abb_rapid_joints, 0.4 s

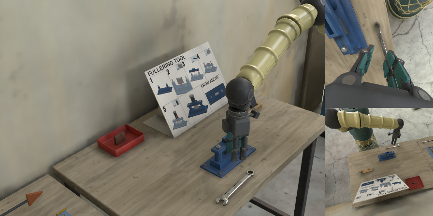R joints 131 3 67 97 -49 -70 37, 594 232 142, 1 0 -100, -67 75 -1, 36. Torso joints 456. Base. Camera 223 1330 988, 44 -74 -50, -87 -48 -5
MoveAbsJ [131.2,2.6,67.1,97.2,-49.1,-69.7,36.7], vmax, fine, tool0;
g_MoveTo 35.9;
Set_torso [456.1];
Set_base [0.0,0.0,0.0];

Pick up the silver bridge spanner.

MoveAbsJ [125.7,3.0,70.6,99.1,-55.9,-70.6,12.2], vmax, fine, tool0;
Set_base [0.0,0.1,0.0];
